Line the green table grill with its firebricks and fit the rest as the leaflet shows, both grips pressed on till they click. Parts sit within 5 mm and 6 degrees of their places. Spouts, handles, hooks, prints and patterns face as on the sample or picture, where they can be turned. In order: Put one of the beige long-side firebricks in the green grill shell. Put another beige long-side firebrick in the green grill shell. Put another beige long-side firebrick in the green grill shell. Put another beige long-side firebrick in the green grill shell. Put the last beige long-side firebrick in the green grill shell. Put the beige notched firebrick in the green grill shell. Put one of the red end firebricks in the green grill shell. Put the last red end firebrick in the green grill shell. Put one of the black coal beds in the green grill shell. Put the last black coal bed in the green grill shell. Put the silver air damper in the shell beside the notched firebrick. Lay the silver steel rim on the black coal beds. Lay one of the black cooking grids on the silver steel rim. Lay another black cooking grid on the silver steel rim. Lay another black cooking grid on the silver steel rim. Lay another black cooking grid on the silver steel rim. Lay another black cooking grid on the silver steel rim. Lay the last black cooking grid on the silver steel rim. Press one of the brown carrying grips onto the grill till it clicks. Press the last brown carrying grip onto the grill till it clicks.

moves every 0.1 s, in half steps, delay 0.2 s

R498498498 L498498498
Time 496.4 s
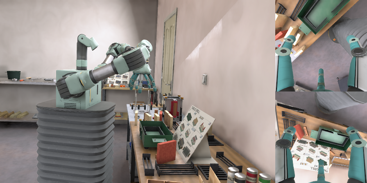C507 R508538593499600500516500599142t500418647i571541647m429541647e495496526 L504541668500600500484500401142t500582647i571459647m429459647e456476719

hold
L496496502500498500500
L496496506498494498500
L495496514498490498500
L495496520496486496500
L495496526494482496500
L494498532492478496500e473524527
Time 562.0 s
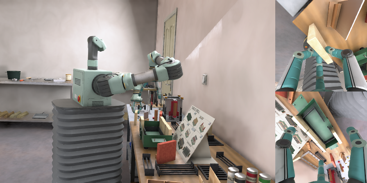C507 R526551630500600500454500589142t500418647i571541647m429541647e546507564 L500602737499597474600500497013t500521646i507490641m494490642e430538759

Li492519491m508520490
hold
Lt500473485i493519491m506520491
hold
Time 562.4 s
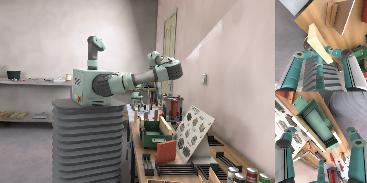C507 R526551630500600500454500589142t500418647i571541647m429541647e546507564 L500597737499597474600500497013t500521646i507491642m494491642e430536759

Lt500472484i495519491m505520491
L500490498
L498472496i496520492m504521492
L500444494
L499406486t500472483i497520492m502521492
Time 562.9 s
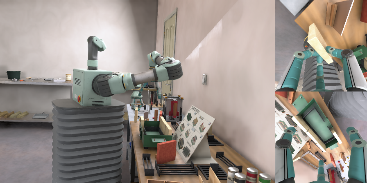C507 R526551630500600500454500589142t500418647i571541647m429541647e546507564 L500597737499597474600500497013t500522646i507491642m494491642e430536759

L501376472
L505362444500498500500t500471483i498520493m501521492
L508366416
L512388383500496500500
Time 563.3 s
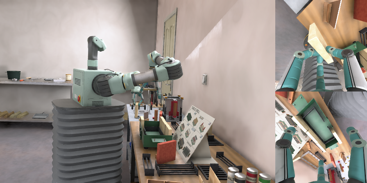C507 R526551630500600500454500589142t500418647i571541647m429541647e546507564 L501583735500597474600499497013t500523646i507492642m494492642e430530759

L513416359
L516448341500496500500
L516472333500496500500
L518488329500496500500
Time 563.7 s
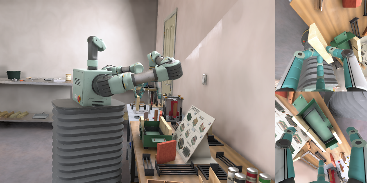C507 R526551630500600500454500589142t500418647i571541647m429541647e546507564 L503567718500597474600499499013t500523646i507492642m494492642e436522757

L518496329500496498500t500470482i499520493m500520493
L515498327500494498500
L515498327
L515500327498494498500
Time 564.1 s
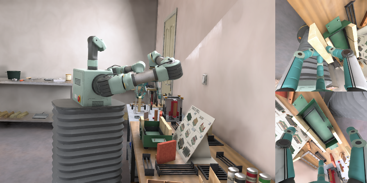C507 R526551630500600500454500589142t500418647i571541647m429541647e546507564 L506565692501597475600499501013t500523646i507492642m494492642e450522751

L518500329
L518500329498494498500
L518500329
L516498329500494498500
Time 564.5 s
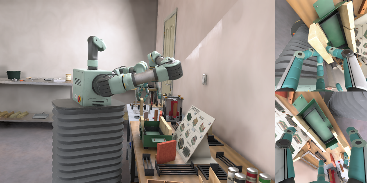C507 R526551630500600500454500589142t500418647i571541647m429541647e546507564 L509566665502597475600498504013t500523646i507492642m494492642e468523739

L516500329
L514502339500496498500
L508502383
Ri498511500 L502500428
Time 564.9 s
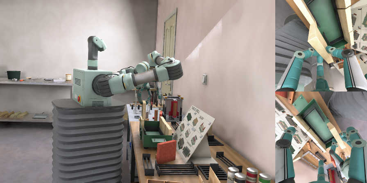C507 R526551629500600500454500589142t500418647i573535647m429541647e546507564 L512566639503597476600498506013t500523646i507492642m494492642e485523721

Ri496524500 Lt500473486i481513485m515514485
Ri496528499
Ri496531498
Ri495533497 Lm509515487
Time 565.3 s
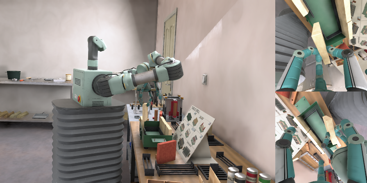C507 R526551627499600499448500585142t500418647i577517647m429541647e546507563 L513567629504596471600498506013t500522646i511493643m501491641e490525712

Ri495536497 Li478513484
R503494516i494538496
R507494512i493540495
R510492504i492542495
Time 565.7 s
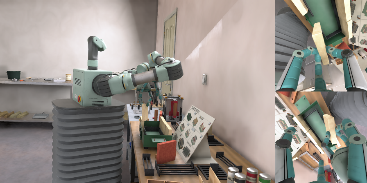C507 R526551627499600499447500585142t500418647i579518646m429541647e546507563 L513567629504595469600498506014t500521646i512493643m502490640e490526712

R520490493i491544494
R531490482i489545494
R547490474502514500500i486546494 Lm508516488
R563492469502508500500
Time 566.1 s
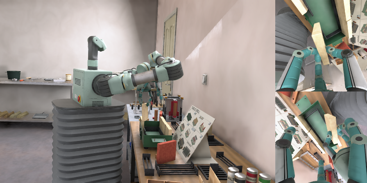C507 R528551626500600500448500585142t500418647i583523643m429541647e546507561 L513566628504595470600498506014t500521646i511492643m502490640e490525711

R582492462502502500500i482536496
R598494455502498498500i480527499 L496498496
R603498445500494498500i486509501
R605498439500490498500i493495505 Lm511515488
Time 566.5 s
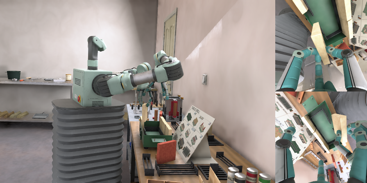C507 R538550620500600501447499585142t500418647i573561639m429541647e544507553 L513567627504596472600498506013t500521646i510492643m500490640e491525709

R599498439500486498500i500484506 L496496504504498500500
R589498446500486498500i503483505
R574498456500488498500i504487503
R556498467500492498500i503491502
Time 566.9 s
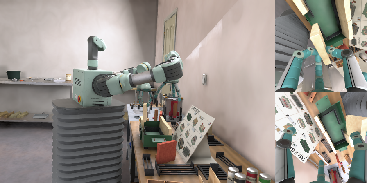C507 R554551611500600501442499582142t500418647i566554644m429541647e541507544 L513567627504597475600498507013t500521646i510492643m499490640e492523708

R533496480500494498500i503494501
R515498489
hold
hold
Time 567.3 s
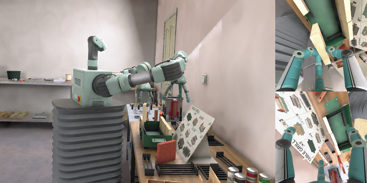C507 R563551606501600502439499579142t500418647i571542647m429541647e540507541 L513567627504597476600498508013t500521646i510492643m499490640e492522708

hold
Lm512514488
hold
R496496502
R494496504 Lm510516488
R494496506
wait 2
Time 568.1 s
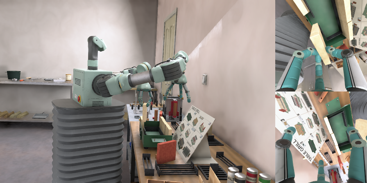C507 R564551606501600501438499579142t500418647i571541647m429541647e540507540 L513567627504597476600498508013t500521646i510492643m499490640e492522708

hold
Lm511515488
hold
R496496500 L498500492
L501508474500494500500
L503522446502488500500
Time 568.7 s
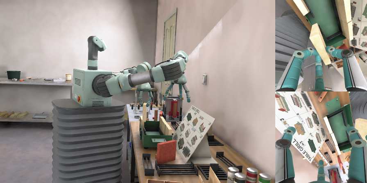C507 R563551606501600501438499579142t500418647i571541647m429541647e540507541 L513567627504597476600498508013t500521646i509491643m499490640e492522708

L508536414506482502500
L509544397508480504500
L507542402508480504500
L504532424506484502500
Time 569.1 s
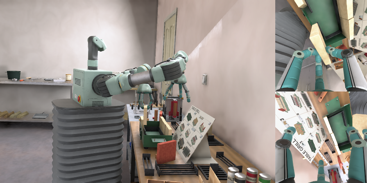C507 R563551607501600501438500579142t500418647i571541647m429541647e540507541 L514571619505597478599499514013t500521646i509491643m499490640e494524701

L502518454
L499506480
hold
hold
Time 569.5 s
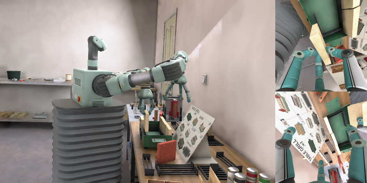C507 R563551606501600501438499579142t500418647i571541647m429541647e540507541 L516577607505598481598499521013t500521646i509491643m499490640e499526687

hold
hold
hold
hold
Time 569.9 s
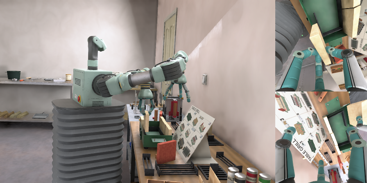C507 R563551607501600501438500579142t500418647i571541647m429541647e540507541 L516577607505598481598499522013t500521646i509491643m499490640e499526686

L496496504
hold
hold
L496496502
hold
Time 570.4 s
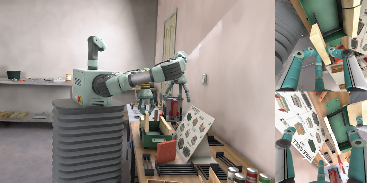C507 R563551606501600501438499579142t500418647i571541647m429541647e540507541 L516577607505598481598499522013t500521646i509491643m499490640e499526686

hold
L494506502500498500500
L494520502502498500500
L494536500
L494546498
L494550496
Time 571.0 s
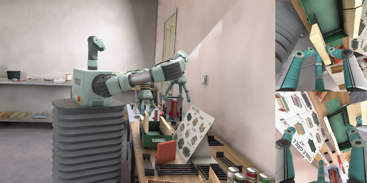C507 R563551606501600501438499579142t500418647i571541647m429541647e540507541 L515579607505598482597499523013t500521646i509491643m499490640e499527687

L494552494
L494554496e500552498
L494554496e500550496
L494550498e498548500
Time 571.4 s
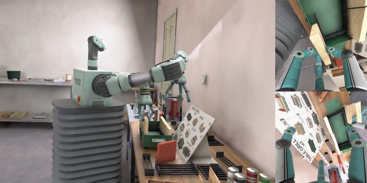C507 R563551606501600501438499579142t500418647i571541647m429541647e540507541 L515587607505598482597499523013t500521646i509491643m499490640e499532686

L494546500e498538500
L496536500e498530500
L496530502e498522502
Le498516502
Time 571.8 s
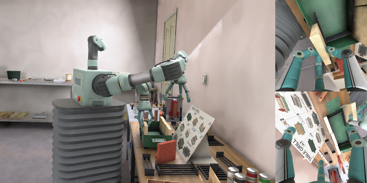C507 R563551606501600501438499579142t500418647i571541647m429541647e540507541 L515595606505598482597499523013t500521646i509492643m499490640e499539686

L496508502
hold
hold
hold
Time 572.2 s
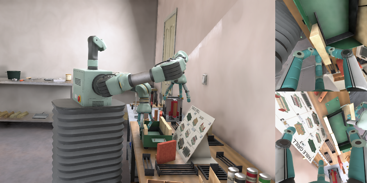C507 R563551606501600501438499579142t500418647i571541647m429541647e540507541 L515599606505598482597499523013t500521646i509492643m499490640e499542686

L496500500t500487494i490508493m506507495
Lt500499500i499500500m501500500
Lt500501500i501499500m499499500
Lt500502500i502499500m498499500
Lt500503499i503498500m497499500
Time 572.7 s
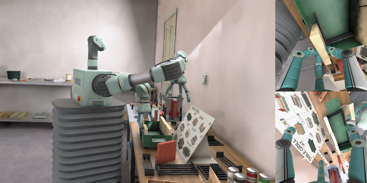C507 R563551606501600501438499579142t500418647i571541647m429541647e540507541 L515599606505598482597499523016t500523647i510491643m498489640e499542686

Lt500507499i509496501m488496502
Lt500511500i512495503m482495505
Lt500506501i512495503m482496505
Lt500501501i509497502m486498504
